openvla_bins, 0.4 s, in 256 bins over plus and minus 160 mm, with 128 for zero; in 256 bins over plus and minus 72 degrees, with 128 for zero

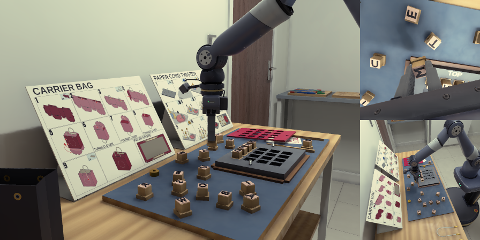R 92 45 920, 1 98 20, 13 -20 97, 22. Base. Camera 337, -1 -98 -20

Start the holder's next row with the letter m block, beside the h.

179 123 149 129 202 143 0 128 128 128
